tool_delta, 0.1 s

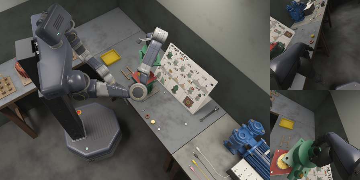R 58 1065 941, 0 100 0, -21 0 98, 25, tips 16 26 124, 24 66 125, 7 66 126, -10 43 56, -22 42 51. L -152 1378 750, -4 97 -25, -91 7 41, 72, tips 15 13 123, 15 -105 124, 6 -43 75, -10 -40 66, -21 -39 60. Base. Camera 1466, -3 86 52, 100 3 0

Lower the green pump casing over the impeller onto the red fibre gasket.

R513517486500500482486t503534486i497484494m499483492r500500500l500500500 L500500500500500500501t500500500i501500500m500500500r500500500l501500500 B500500500
